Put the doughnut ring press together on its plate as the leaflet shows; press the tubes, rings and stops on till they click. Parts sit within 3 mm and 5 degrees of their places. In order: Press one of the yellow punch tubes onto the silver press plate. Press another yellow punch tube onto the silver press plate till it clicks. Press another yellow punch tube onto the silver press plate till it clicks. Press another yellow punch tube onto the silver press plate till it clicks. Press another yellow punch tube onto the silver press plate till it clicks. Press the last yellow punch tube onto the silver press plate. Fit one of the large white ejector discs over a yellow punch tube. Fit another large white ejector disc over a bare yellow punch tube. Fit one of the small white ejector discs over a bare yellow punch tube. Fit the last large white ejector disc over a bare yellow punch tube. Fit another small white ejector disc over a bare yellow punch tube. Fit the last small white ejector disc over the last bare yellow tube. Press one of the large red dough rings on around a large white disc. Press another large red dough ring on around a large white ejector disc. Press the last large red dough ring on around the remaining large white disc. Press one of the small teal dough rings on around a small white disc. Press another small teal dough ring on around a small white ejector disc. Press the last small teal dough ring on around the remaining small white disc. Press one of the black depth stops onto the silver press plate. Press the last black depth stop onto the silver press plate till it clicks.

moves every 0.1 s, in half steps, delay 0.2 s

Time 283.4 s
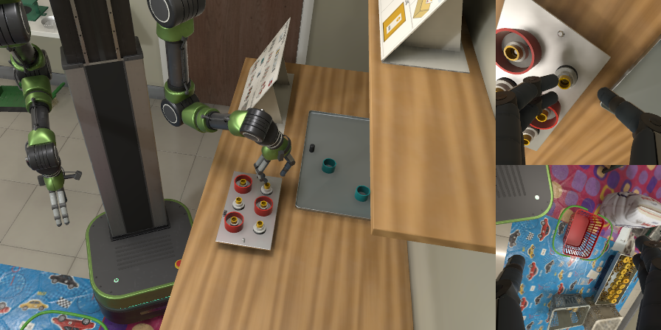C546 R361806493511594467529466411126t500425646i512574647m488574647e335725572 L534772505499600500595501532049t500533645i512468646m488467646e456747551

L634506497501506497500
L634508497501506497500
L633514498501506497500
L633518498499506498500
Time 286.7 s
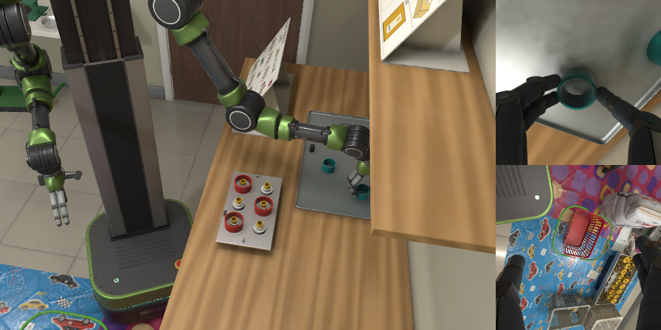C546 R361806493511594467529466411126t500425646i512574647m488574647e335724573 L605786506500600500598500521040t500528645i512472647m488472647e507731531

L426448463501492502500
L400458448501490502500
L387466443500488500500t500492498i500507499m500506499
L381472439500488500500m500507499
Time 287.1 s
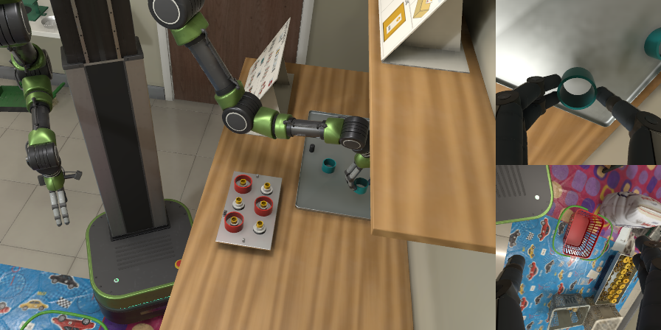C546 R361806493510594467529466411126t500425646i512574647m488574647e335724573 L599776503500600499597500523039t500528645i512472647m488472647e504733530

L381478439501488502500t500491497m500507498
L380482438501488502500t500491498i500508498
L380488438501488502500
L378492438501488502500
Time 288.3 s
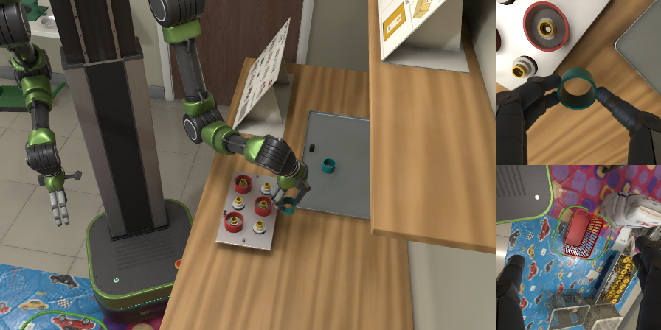C546 R361806493510594467529466411126t500425646i512574647m488574647e335724572 L538768473500600500590500544039t500528645i512472647m488472646e474743528

L437522467500494500500
L466518482
hold
L496504495
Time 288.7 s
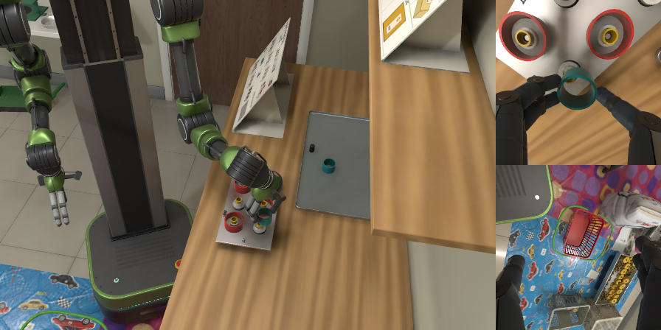C546 R361806493511594467529466411126t500425646i512574647m488574647e335724572 L522771465501600500587499549039t500528645i512472647m488472646e470743528

hold
hold
L499512498501500502500t500486496i500511497m500511497
L499522498t500482494i500515496m500514496
L499530498
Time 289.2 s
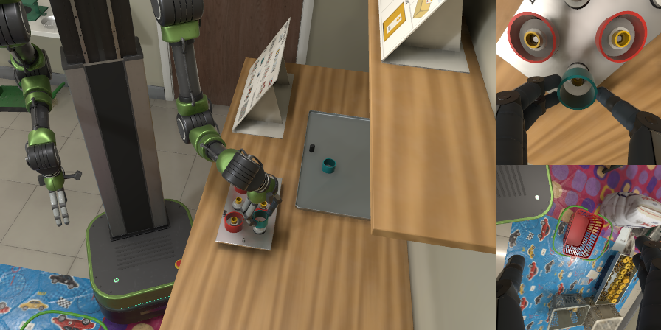C546 R361806493511594467529466411126t500425646i512574647m488574647e335724573 L520772464501600500587499550039t500528645i512472647m488472646e469743527

L499532498
L499528498t500482494i500516495m500515496
L498522496t500481494
L498520496m500516496
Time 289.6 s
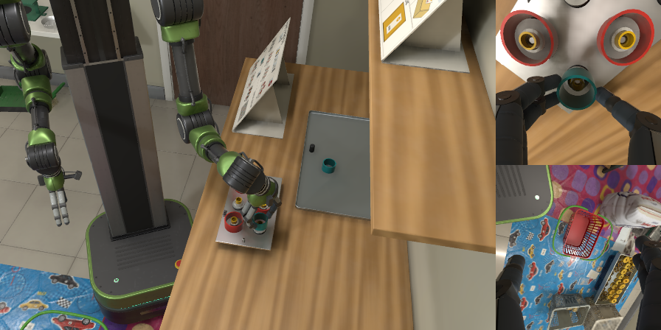C546 R361806493511594467529466411126t500425646i512574647m488574647e335724572 L520776464500600500587500550038t500527645i512472646m488473646e469744528

L498520496t500477492i500520494m500519495
L499520498t500465483i500530488m500529489
L499518498t500461480i500533486m500532487
L499520498i500534486m500532487
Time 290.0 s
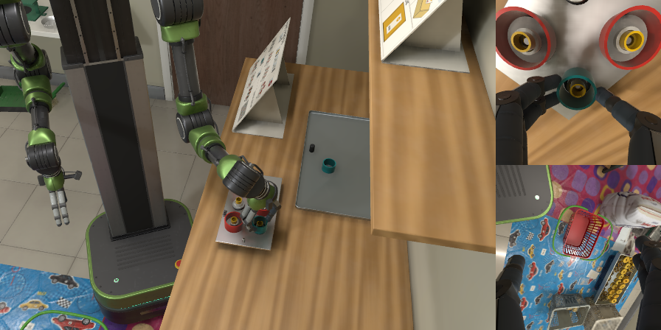C546 R361806493511594467529466411126t500425646i512574647m488574647e335724572 L520779464500600500587500550037t500527645i512472646m488473646e469744529

L497524497m500533487
L497536497500500500500
L497546499
L497546499t500461480i500532488m500532488
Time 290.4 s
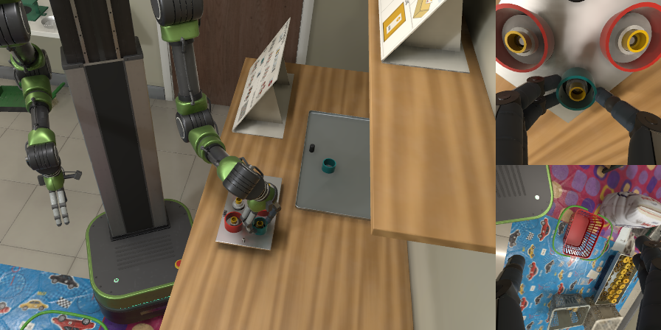C546 R361806493511594467529466411126t500425646i512574647m488574647e335724572 L520781464500600500587500550036t500526644i512473646m488473646e468744529

L497542499t500469486i500525492m500524492
L497528499t500489497i500509498m500508498
L497518499t500501500i500500501m500499500
L497510499t500502501i500499501m500497501
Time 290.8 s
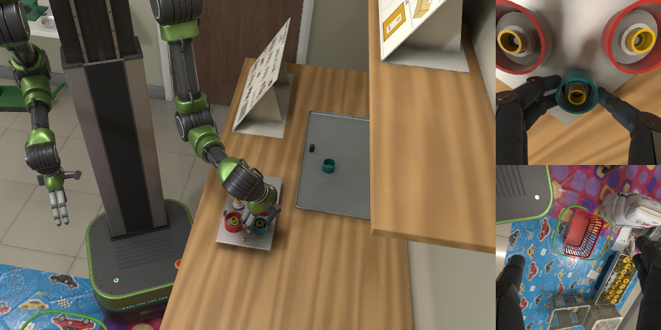C546 R361807493511594467529466411126t500425646i512574647m488574647e335725572 L520783464501600499587500550036t500526643i512473645m488474645e468744530

L497500499t500502501i500497501m500496501
L497490499t500503500i500497499m500496500
L497486499t500505501i500495500m500495501
L497490499t500505501m500495501
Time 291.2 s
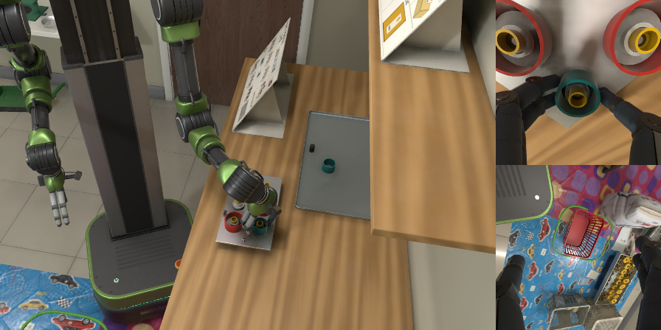C546 R361806493510594467529466411126t500425646i512574647m488574647e335725572 L520784464500600500587500550042t500530644i512471646m488472646e468744530

hold
hold
hold
L499484498
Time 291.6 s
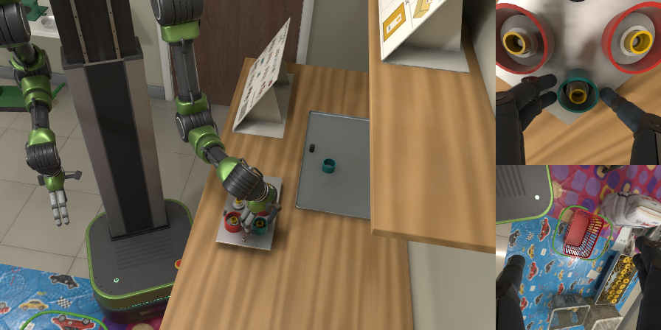C546 R361806493511594467529466411126t500425646i512574647m488574647e335724573 L520782464500600500587500550052t500535645i512466646m488466647e468744530

L502468499
L507456506
L518458520
L540468546500502500500
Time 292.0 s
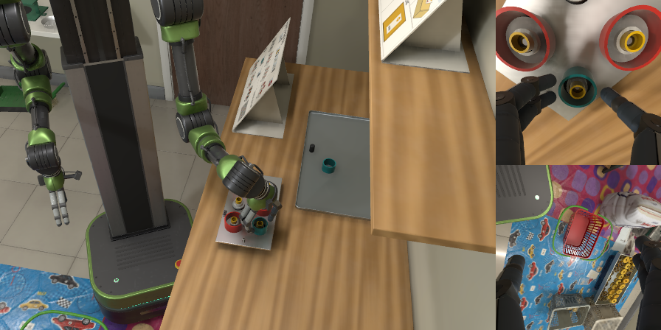C546 R361806493511594467529466411126t500425646i512574647m488574647e335724572 L520778464500600500587500550052t500535645i512466646m488466647e468744529

L560478570500504500500
L575488589500506500500
L583492597
L586498600502506499500
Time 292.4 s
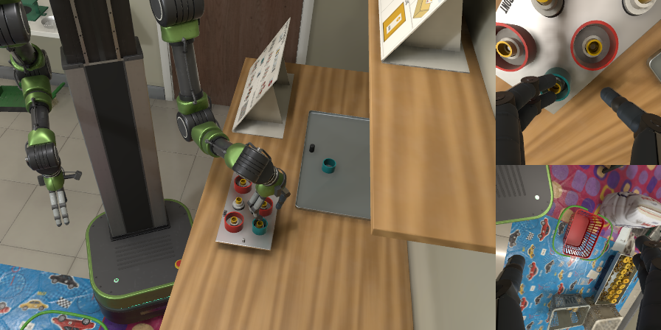C546 R361806493511594467529466411126t500425646i512574647m488574647e335724572 L527773473500600499587501549053t500535645i512466646m488466647e469744532

L587500601
L587502601501506497500
L585502602501506497500
L584502600
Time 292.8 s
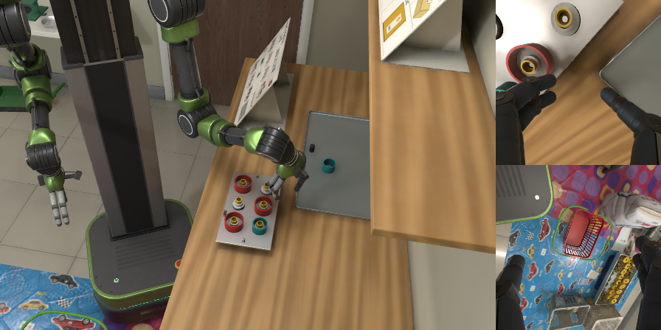C546 R361806493511594467529466411126t500425646i512574647m488574647e335724573 L542772491499600500589501546053t500535645i512466646m488466647e470745538

L584502600502504499500
L586502600502504499500
L587504601501506497500
L587510601501506497500
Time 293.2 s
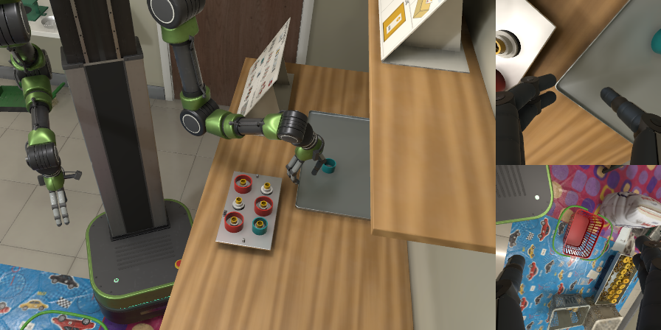C546 R361806493511594467529466411126t500425646i512574647m488574647e335725572 L557772508499600500590501543053t500536645i512466646m488466647e472745541

L584516600501506497500
L579530594
L571542585502504499500
L550550559
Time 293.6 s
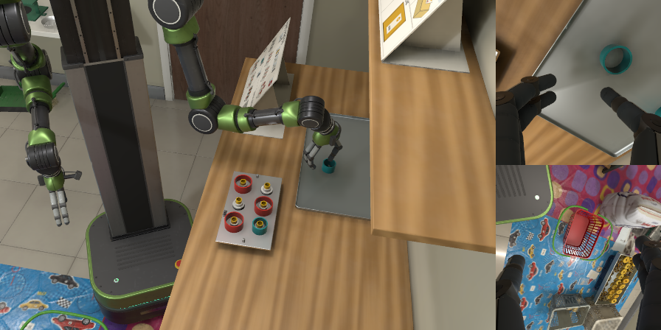C546 R361806493511594467529466411126t500425646i512574647m488574647e335725572 L572774526500600500592501540053t500536645i512466646m488466647e478744543

L531548534
L512534512
hold
L497506499499500498500
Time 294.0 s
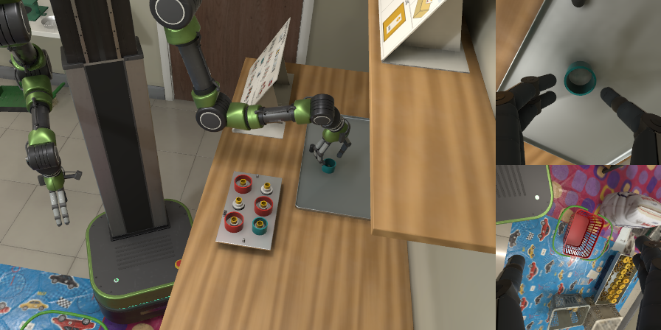C546 R361806493511594467529466411126t500425646i512574647m488574647e335725573 L581781536499600500592501539053t500536645i512466646m488466647e482743544

hold
hold
L501508497
L501516497
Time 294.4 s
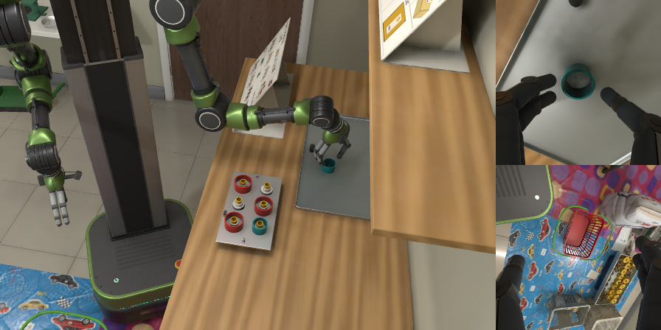C546 R361806493511594467529466411126t500425646i512574647m488574647e335725573 L581783537500600500592500539053t500536645i512466646m488466647e482744545

L501524497
L499526498
L499522498
L499518498t500496500i500504500m500504500
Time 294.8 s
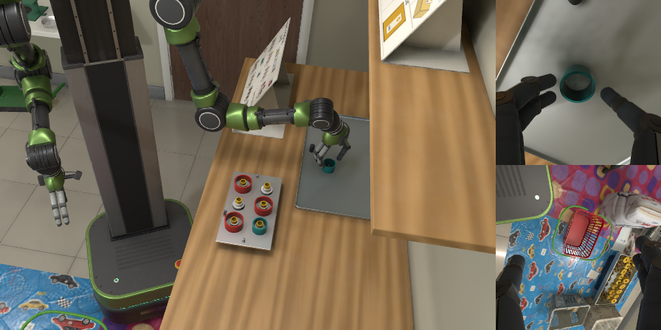C546 R361806493511594467529466411126t500425646i512574647m488574647e335725572 L581786537500600500592500539053t500536645i512466646m488466647e482744545

L499512498t500495500i500505500m500505500
Lt500495500m500505500
Lt500495500i500504500m500505500
Lt500495500i500505500m500505500
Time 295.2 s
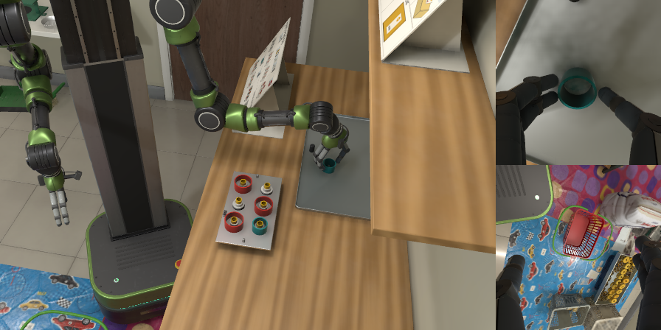C546 R361806493511594467529466411126t500425646i512574647m488574647e335725572 L581788537500600500592500539046t500532645i512469646m488469647e481744545

Lt500495500m500505500
Lt500499500i500500501m500501500
Lt500496499i500502500m500503499
L498498496t500492498i500505499m500506499
L498482496t500491497i500507498m500508498
L498460496
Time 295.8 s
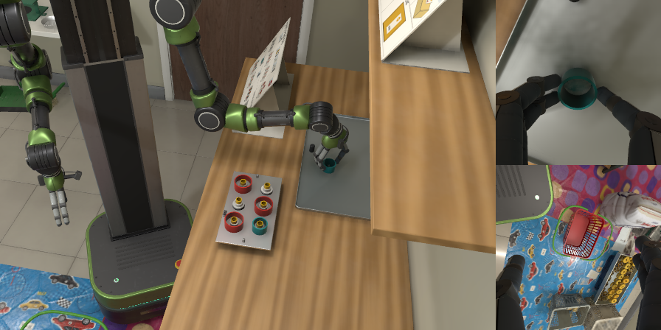C546 R361806493511594467529466411126t500425646i512574647m488574647e335725572 L581788537500600500592500539041t500529646i512472647m488472647e481744545

L492432493t500491498i500507498m500509498
L480414485500498500500
L450416467500496500500
L421430450501492502500
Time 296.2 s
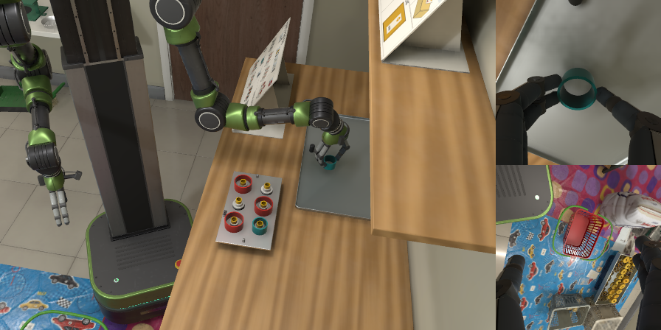C546 R361806493511594467529466411126t500425646i512574647m488574647e335725572 L581783537500600500592500539039t500528645i512472647m488472647e482744545

L396454435501490502500
L386472426501488502500
L381488424500488500500
L380498422501488502500
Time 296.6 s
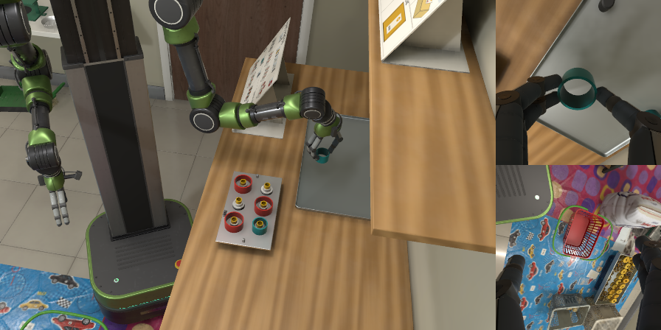C546 R361806493510594467529466411126t500425646i512574647m488574647e335725572 L570770530500600500591500542039t500528645i512473646m488472647e477745544

L378504423501488502500
L380506422501488502500
L381510426499488503500
L389514429499488503500
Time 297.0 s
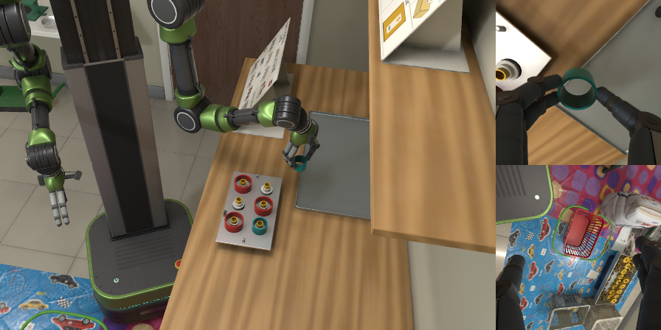C546 R361806493510594467529466411126t500425646i512574647m488574647e335725572 L552768519501600500588499547039t500528645i512473646m488472647e465746546

L408518442499490503500
L435522457
L464518474500496500500
hold
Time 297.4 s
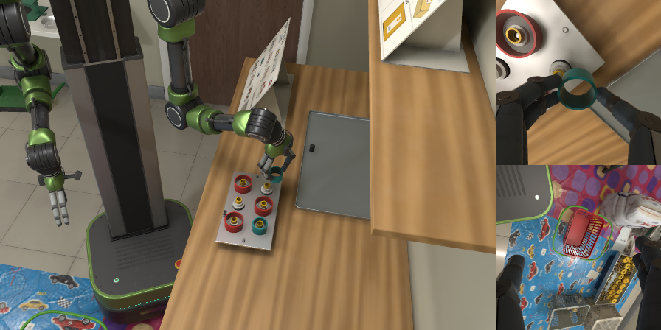C546 R361806493511594467529466411126t500425646i512574647m488574647e335725572 L531770506500600500584500554039t500528645i512473646m488472647e458747550

hold
hold
hold
L497512499t500486496i500511497m500512497
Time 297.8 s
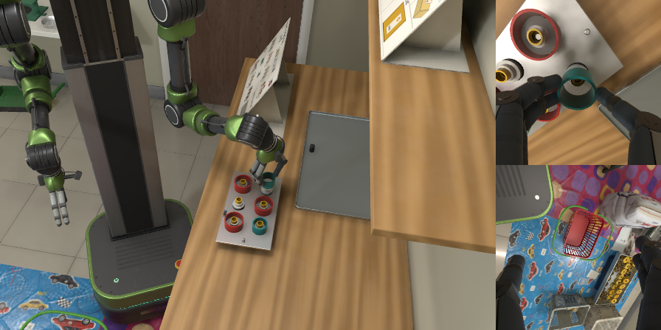C546 R361806493511594467529466411126t500425646i512574647m488574647e335725572 L526772503500600500583500556039t500528645i512473646m488472647e457747551

L497524497t500482495i500514497m500515496
L497532497
L498532496t500483495i500514496
L499526498t500484495i500513496
L499522498t500486496i500512497m500513497
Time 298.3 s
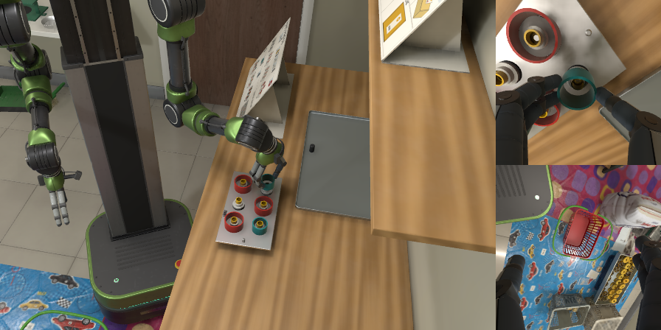C546 R361806493511594467529466411126t500425646i512574647m488574647e335725572 L526775503500600500583500556038t500527645i512473647m488472647e457747552

L499520498i500511497
L499520498t500482495i500514496m500516496
L499520498t500470488i500524492m500526491
L498518496t500461480i500533487m500534486
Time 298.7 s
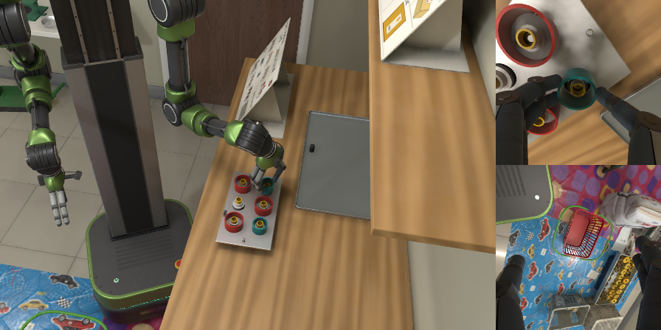C546 R361806493511594467529466411126t500425646i512574647m488574647e335725572 L526779503500600500583500556038t500527645i512473646m488472647e456746553

L498520496t500460479i500533486
L498526496
L498536496m500534486
L498546496t500461479i500533487
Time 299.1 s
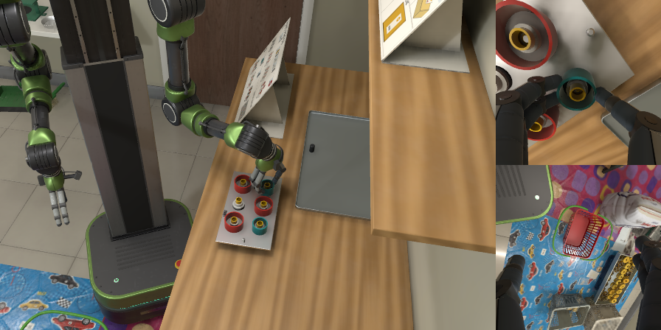C546 R361806493511594467529466411126t500425646i512574647m488574647e335724572 L526781503501600500583500556036t500526644i512473646m488473646e455746553

L498546496
Lt500469486i500524492m500525492
L499530498t500488497i500509498m500509499
L499522498t500500501i500499500m500499501
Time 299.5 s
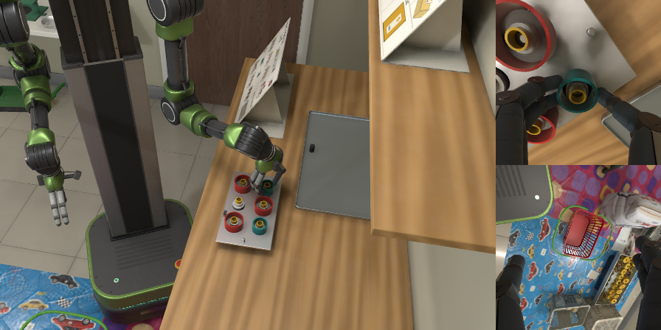C546 R361807493511594467529465411126t500425646i512574647m488574647e335725572 L526782503501600499583499555036t500527644i512474645m488474645e455746553

L499508498t500501500i500498500m500497501
L497496499t500502500i500497500m500497500
L497486499t500503500i500497500m500496500
L497484499t500505501i500495501m500494501
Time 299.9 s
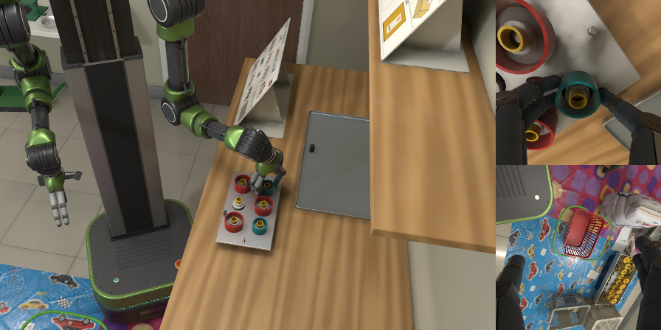C546 R361807493511594467529466411126t500425646i512574647m488574647e335725572 L526784503500600500583500555040t500529644i512472645m488472646e455747553

Lt500505501
Lt500503501
hold
Li500499500
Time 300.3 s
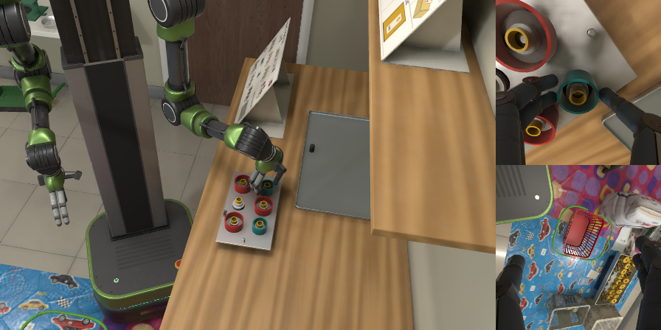C546 R361806493511594467529466411126t500425646i512574647m488574647e335725572 L526782503500600500583500556050t500534645i512467646m488467646e455746553

hold
L499498498
L499482498
L501464497m500501500
L515454500t500495500i500503500m500504500
L536456506500502500500t500499500i500500501m500501500
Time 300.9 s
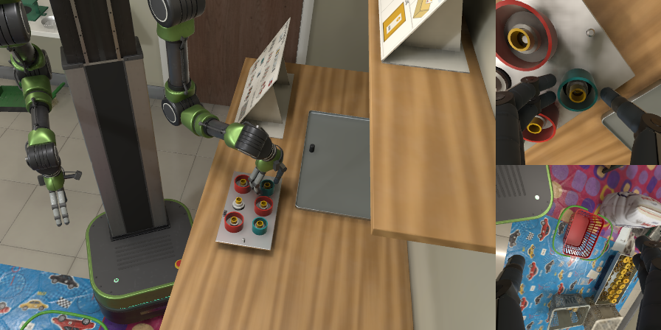C546 R361806493511594467529466411126t500425646i512574647m488574647e335725572 L526780503500600500583500555052t500535645i512466646m488466647e455746553

L572466514
L603478520500504500500
L625490525500504500500
L635498527500506500500i500501500
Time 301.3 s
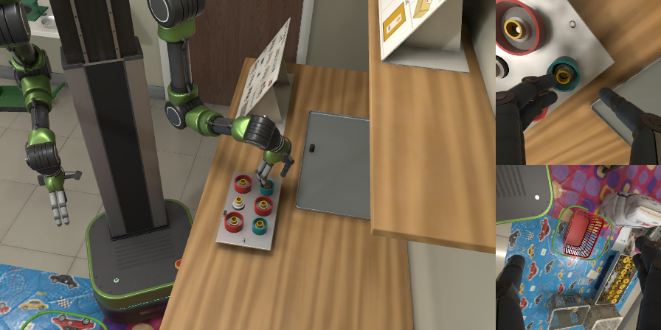C546 R361806493511594467529466411126t500425646i512574647m488574647e335725572 L534773505500600500584500555050t500534645i512466647m488467647e459747549

L638502530502506499500
L638504530501506497500
L638508528501506497500
L638512528
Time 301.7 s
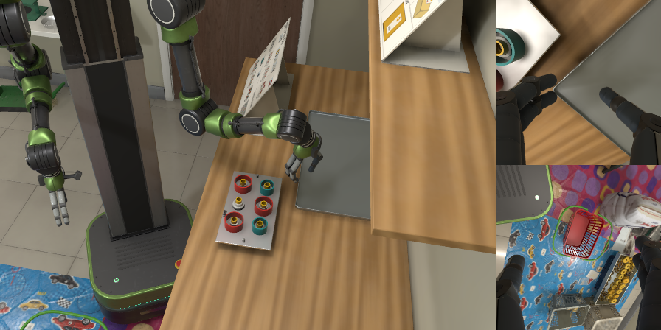C546 R361806493511594467529466411126t500425646i512574647m488574647e335725572 L557772510499600500585501552050t500534645i512466647m488467647e471745542

L638514528501506497500
L638516528
L638516528499506498500
L637518526499506498500
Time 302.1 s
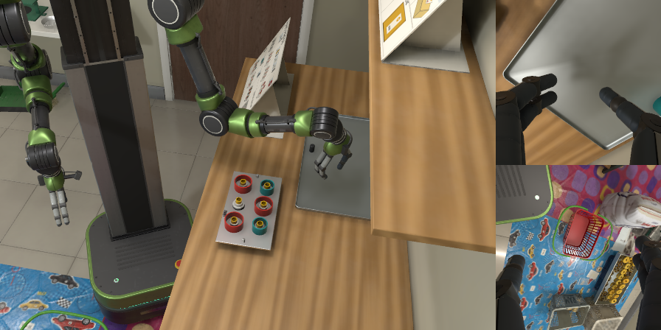C546 R361806493511594467529466411126t500425646i512574647m488574647e335725573 L581774515499600500587501549050t500534645i512467647m488467647e487741537

L635518527
L635520527501506497500
L632524526
L627526524501506497500
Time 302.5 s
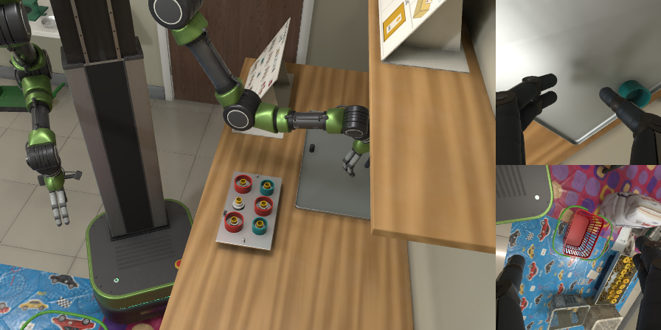C546 R361806493511594467529466411126t500425646i512574647m488574647e335724573 L604777520499600500588501547050t500534645i512467647m488467647e505733535

L600528519499504498500
L571528512
L537522505
hold
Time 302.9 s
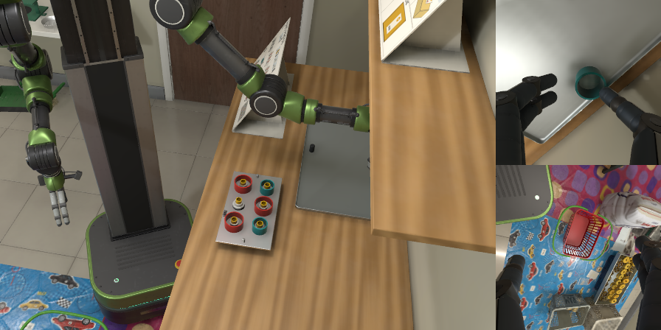C546 R361806493511594467529466411126t500425646i512574647m488574647e335724573 L625781525499600500590501544050t500534645i512467647m488467647e524719534

hold
hold
hold
L500508496
L500516496
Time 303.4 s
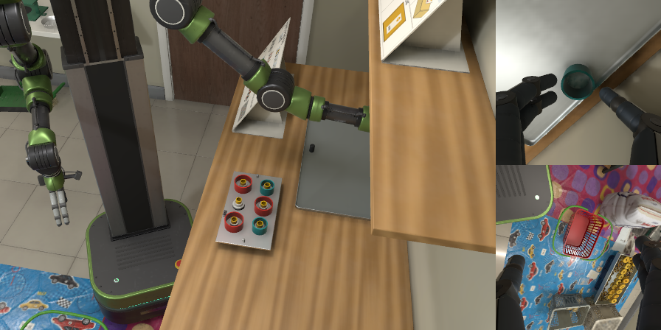C546 R361806493511594467529466411126t500425646i512574647m488574647e335724573 L628783526500600500590500544050t500534645i512467647m488467647e529713534

L500524496
L500524496
L501522497
L501518497t500496500i500505499m500504500
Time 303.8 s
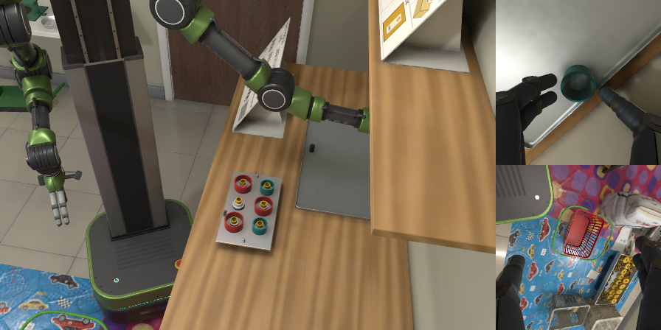C546 R361806493511594467529466411126t500425646i512574647m488574647e335724573 L628785526500600500590500544050t500534645i512467647m488467647e530712534

L501512497t500495500i500506499m500505500
L499508498m500505500
Lt500495500i500505500m500505500
Lt500501500i500499500m500505500
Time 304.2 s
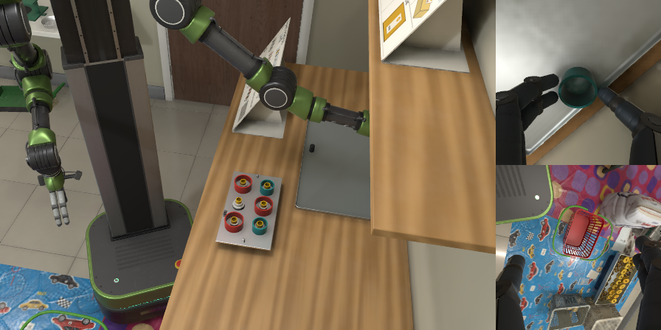C546 R361806493511594467529466411126t500425646i512574647m488574647e335724573 L628788526500600500590500544045t500532645i512470646m488469647e531711534

Lt500499500i500500501m500501500
Lt500496499i500503499m500503499
Lt500491498i500506499m500504499
L501500497t500490497i500507498m500506498
L500484496t500491498i500506499
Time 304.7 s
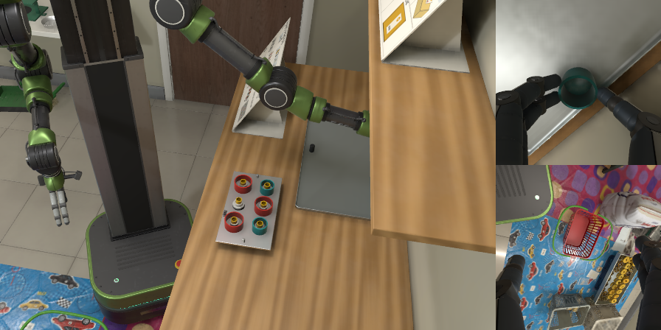C546 R361806493511594467529466411126t500425646i512574647m488574647e335724573 L628788526500600500590500544041t500530645i512472647m488472647e531711534

L498464496m500508498
L496448495500502500500i500507499
L484444494500504500500
L458448484500512500500
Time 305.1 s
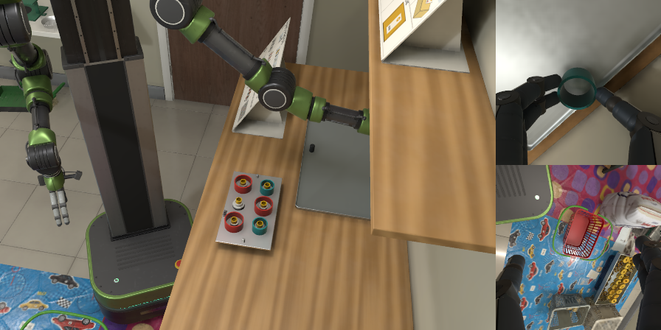C546 R361806493511594467529466411126t500425646i512574647m488574647e335725573 L628785525500600500590500544039t500528645i512472646m488472646e530712534

L425456474500520500500
L395464466500528500500
L379472460500532500500
L369478458501534502500
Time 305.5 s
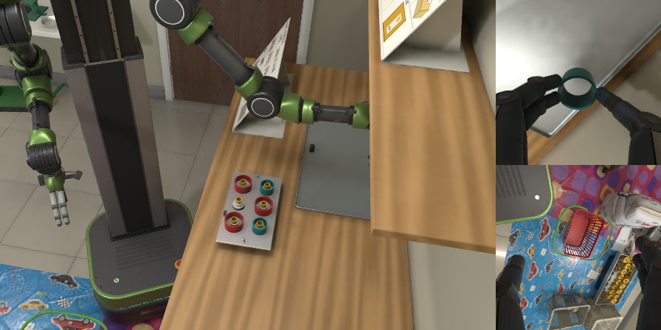C546 R361806493510594467529466411126t500425646i512574647m488574647e335725573 L620776523500600499593500537039t500528645i512472647m488472646e522721535

L369484458501534502500
L369486458501534502500
L369488458501534502500
L369486456501536502500
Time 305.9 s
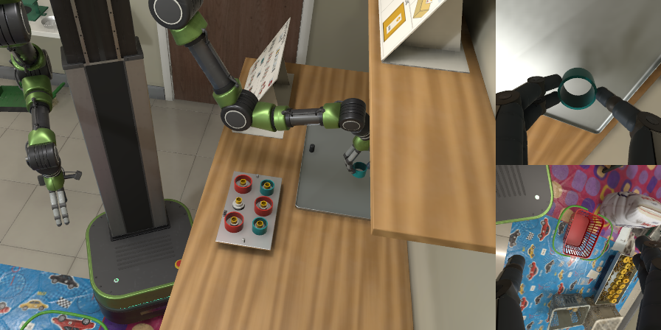C546 R361806493510594467529466411126t500425646i512574647m488574647e335725573 L599772516501600500598499518039t500528645i512472647m488472646e503734536

L369488458501536502500
L369490456501536502500
L369494456501534502500
L369496456501534502500
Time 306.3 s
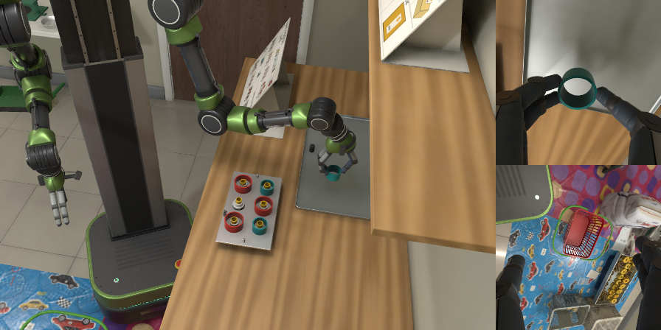C546 R361806493510594467529466411126t500425646i512574647m488574647e335725573 L579769510501600500600499500039t500528645i512472647m488472646e486742539

L369498458498534501500
L369500458498536501500
L369502458501536502500
L369502456501536502500
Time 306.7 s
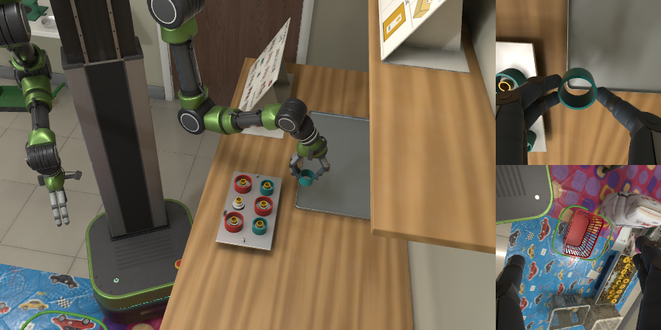C546 R361806493510594467529466411126t500425646i512574647m488574647e335725572 L554768502501600500597499477039t500528645i512472647m488472646e469746543

L369502456501534502500
L369504456499534503500
L371506457499534503500
L374510458499534503500
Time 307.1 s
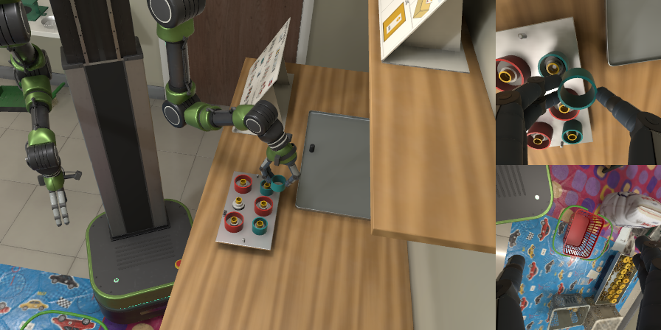C546 R361806493510594467529466411126t500425646i512574647m488574647e335725572 L531768495501600500590499457039t500528645i512472647m488472646e456747551

L381514459500532500500
L404518466500526500500
L432522476499518503500
L463518486499510503500
